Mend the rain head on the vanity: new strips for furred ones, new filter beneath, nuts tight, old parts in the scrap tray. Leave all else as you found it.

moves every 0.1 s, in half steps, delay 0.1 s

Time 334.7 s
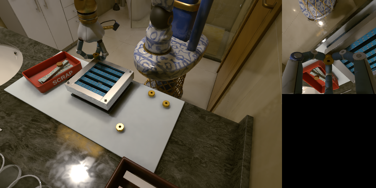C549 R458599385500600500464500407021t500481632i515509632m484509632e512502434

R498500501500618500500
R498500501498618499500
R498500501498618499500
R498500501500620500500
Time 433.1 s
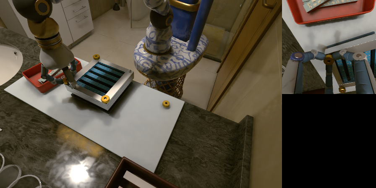C549 R439600351500600500600500501021t500481632i516508633m484509632e487518413

R499500496500622500500m505496497
R499500496498622499500
R499498496498622499500i492498496
R499498496500622500500
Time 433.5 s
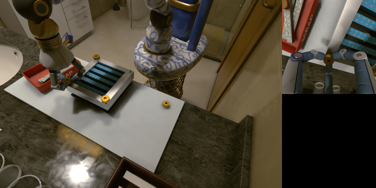C549 R439600350500600500572500430021t500481632i517508633m485509632e490518411

R499500496501622498500i492499496m503497498
R497500495499622498500
R497500495498624499500
R497500497500622500500
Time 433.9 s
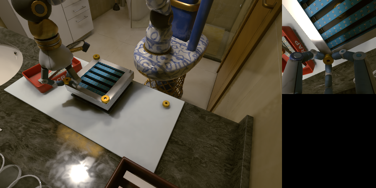C549 R439600350500600500491500400021t500480632i516507632m484507632e493518408

R497500497500622500500
R497500497500622500500
R497500497498622499500i494499498m504499498
R496500499498622499500
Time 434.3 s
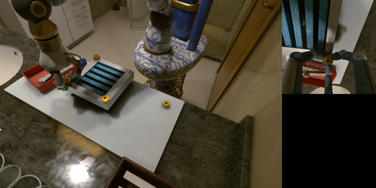C549 R439600350500600500417500445021t500479632i515508632m483507632e496519405

R496500499498622499500e520508477
R498500499501624498500
R498500499500624500500
R498500499500622500500t500505497i497498497m506499497
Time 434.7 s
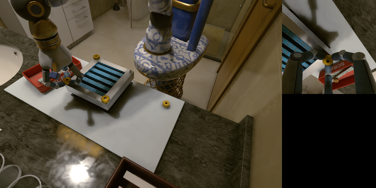C549 R438600350500600500405500530021t500480632i514508632m482507633e499520401

R500500500500622500500
R500500500500622500500
R500500500498622499500
R500500500498622499500
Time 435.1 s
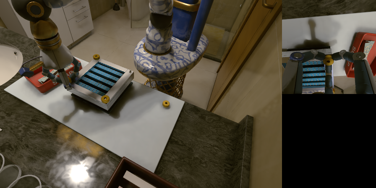C549 R439600351500600500463500593021t500481632i515508632m483509632e503521397

R500500500500622500500
R501500498500614500500
R501500498500574500500
Rt500503499i495497497m505496497
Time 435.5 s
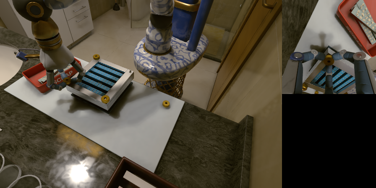C549 R439600351500600500547500588021t500481631i516509632m484509632e507524393

R498500499500506500500
hold
hold
R498500499500494500500t500502499i496498498m504497498
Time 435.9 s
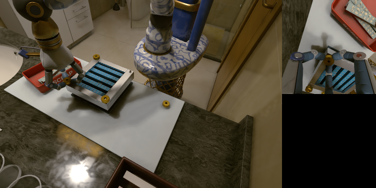C549 R439600351500600500549500587021t500481632i516509632m484509632e507524393

R498500499500484500500t500501500i499499500m501499500
R498500499500448500500t500499500i501500500m500501500
R498500499500410500500t500498500i501500500m499501500
R500500500500392500500t500498500i502500500m499501500
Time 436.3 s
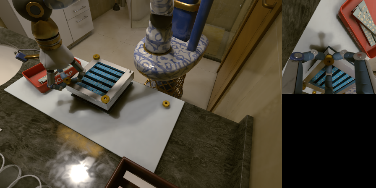C549 R439600351500600500515500599024t500480632i516510633m482510633e505523395

R500498500500388500500t500497500i502501500m499501500
R500498500500388500500t500495500i506503500m496503499
R498498499500388500500t500494500i506504500m495503500e488494511
R500498500500388500500m496503500
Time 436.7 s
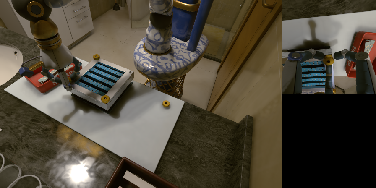C549 R439600351500600500438500578034t500475632i521512633m478512632e502521398

R501498498500388500500
R500498500500388500500t500499501
R500500500500388500500
R500500500499388502500
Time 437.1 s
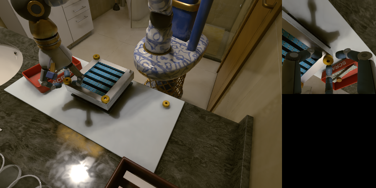C549 R439600350500600500401500517039t500472633i523513633m476514633e500520401

R500498500499388502500
R500498500500388500500
R500498500502388501500
R500498500502388501500
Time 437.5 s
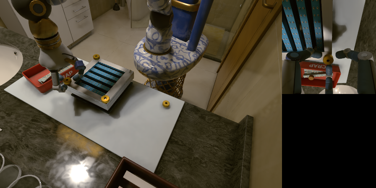C549 R439599350500600500427500431039t500472633i523514633m476514633e496518405

R500498500500388500500
R500500500500388500500
R499500502500388500500
R500498500500390500500
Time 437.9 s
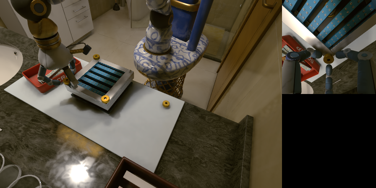C549 R439599350500600500491500400039t500472633i523514633m476514633e493518408

R500498500500390500500
R500498500500388500500
R500500500499388502500
R500500500499388502500
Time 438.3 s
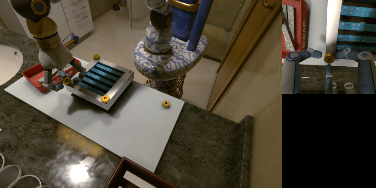C549 R439599350500600500574500433039t500472633i523514633m476514633e489518411

R500498500502388501500
R500498500502388501500
R501498498500396500500e491502508
R500498500498434499500
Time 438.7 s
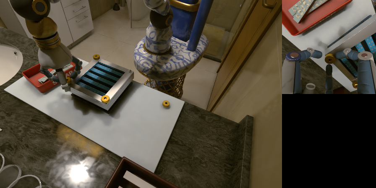C549 R439599350500600500600500498039t500472633i523514633m476514633e487518413

hold
R500500500499496502500
R500500500
hold
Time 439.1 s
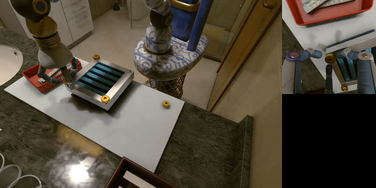C549 R439599350500600500598500518039t500472633i523514633m476514633e486518414

Rt500504500i498499500m502498500
Rt500506500i496497500m504497500
hold
Rt500504500i496498500m505498500
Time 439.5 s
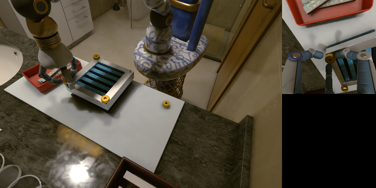C549 R439599350500600500598500518032t500477633i521512633m479512633e486518414

Rt500503500i495498500m505498500
Rt500503500i495498500m504498500
Rt500503500i500500499m504497500
Rt500504500m500499500
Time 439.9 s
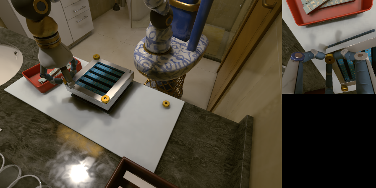C549 R439599350500600500598500518024t500481633i518510633m483510633e486518414

Rt500504499i501501499m500500499
Rt500500499i499500499m502499499
Rt500501498i495497498m505497497
Rt500502498i494496497m506496497
R500500500500508500500
R500498500500546500500i495498498
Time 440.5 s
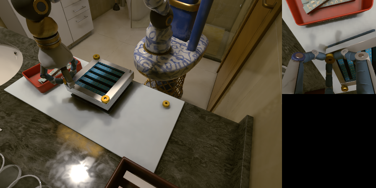C549 R439599350500600500598500518022t500483632i518510632m484509632e486518414

R500498500501588498500
R500500500501610498500
R500500500500614500500
R500498500500614500500
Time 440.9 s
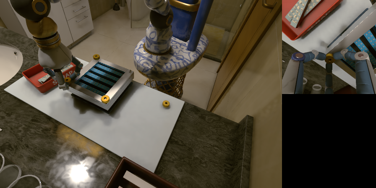C549 R439599350500600500594500465021t500483632i519510632m485509632e488518412

R500500500500614500500
R500500500500614500500
R501498498500614500500
R501500498500614500500
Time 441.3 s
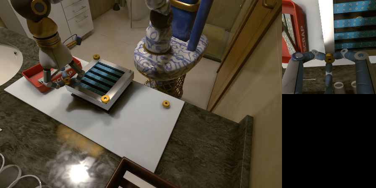C549 R439599351500600500537500407021t500482632i519509632m485508632e491518409

R501500498500614500500
R501500498500614500500
R501500498500614500500
R501500498498614499500
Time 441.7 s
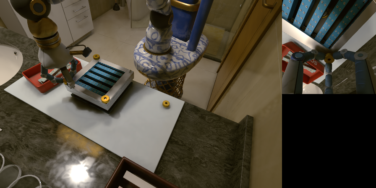C549 R439599351500600501446501416021t500481633i518509632m485508632e495518406

R501500498498614499500
R501500498500614500500e519506479
R499500498500614500500
R499500498500614500500
